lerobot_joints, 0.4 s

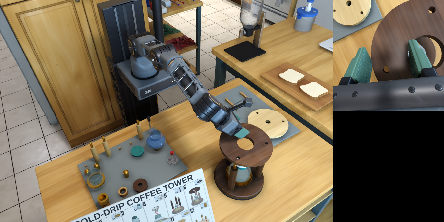R joints 5 67 30 44 77 93, 736 66 1108, 20 66 -72, 96 -29 1, 61. Torso joints 592. Base. Camera 1201 -455 1837, -65 32 -69, 50 86 -7
{"j1.pos": 5.2, "j2.pos": 66.8, "j3.pos": 29.8, "j4.pos": 44.0, "j5.pos": 77.1, "j6.pos": 93.4, "grip.pos": 65, "t1.pos": 591.8, "forward.pos": 0.0, "left.pos": 0.0, "turn_left.pos": 0.0}

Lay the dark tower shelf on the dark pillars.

{"j1.pos": 5.2, "j2.pos": 66.8, "j3.pos": 31.4, "j4.pos": 44.0, "j5.pos": 74.9, "j6.pos": 91.3, "grip.pos": 56, "t1.pos": 591.9, "forward.pos": 0.0, "left.pos": 0.0, "turn_left.pos": 0.0}
